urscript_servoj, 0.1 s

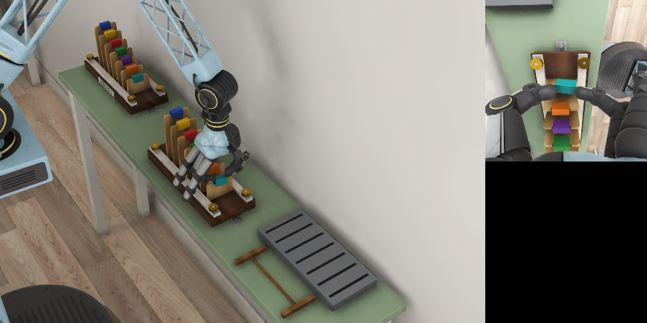R joints -7 40 -38 118 42 35 120, 581 -230 119, 0 -1 -100, -100 1 0, 29, tips 0 -28 158, 30 116 164, 0 24 160, -30 116 164. Torso joints 570. Base. Camera -60 -1420 1284, 40 66 -63, 86 -51 0
servoj([-0.1148, 0.6980, -0.6567, 2.0629, 0.7352, 0.6179, 2.0963])
rq_move(206)
set_thumb([0.000, -0.028, 0.158])
set_index([0.030, 0.116, 0.164])
set_middle([0.000, 0.024, 0.160])
set_ring([-0.030, 0.116, 0.164])
set_torso([0.570])
set_base([0.000, 0.000, 0.0000])

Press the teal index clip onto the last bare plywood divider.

servoj([-0.1547, 0.6892, -0.6505, 2.0595, 0.7091, 0.6284, 2.0936])
rq_move(231)
set_thumb([0.000, -0.019, 0.154])
set_index([0.030, 0.111, 0.167])
set_middle([0.000, 0.011, 0.155])
set_ring([-0.030, 0.112, 0.167])
set_base([0.000, 0.000, 0.0002])
